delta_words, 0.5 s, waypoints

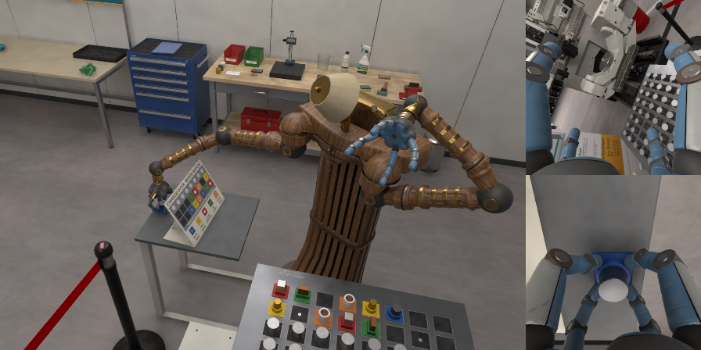R -538 1540 1683, 0 100 0, -54 0 84, 54, tips 0 -37 179, 37 0 178, 0 36 178, -36 0 178. L 397 690 1010, -58 28 -76, -73 22 64, 195, tips 0 110 179, 110 0 179, 0 -110 179, -110 0 179. Base. Camera 2346, 2 61 79, 100 -3 0

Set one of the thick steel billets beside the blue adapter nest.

R right 1 up 24 open 3t500499500i501500500m500502500r499500500 L right 1 tipaway 0 B500500500
